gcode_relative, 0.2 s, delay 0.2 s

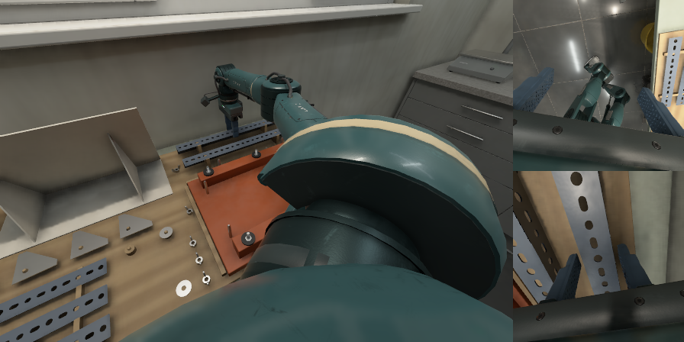R 499 -621 58, -1 0 -100, 87 -49 -1, 49. L 278 366 289, 1 0 -100, 62 -78 1, 110. Base. Head -60 43. Camera 71 -72 481, 37 -63 -68, -87 -50 0

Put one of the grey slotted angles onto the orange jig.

T1 G91 G1 X-0.4 Y-0.1 Z0.1 A0.1 B0.0 C-0.2 S1.4
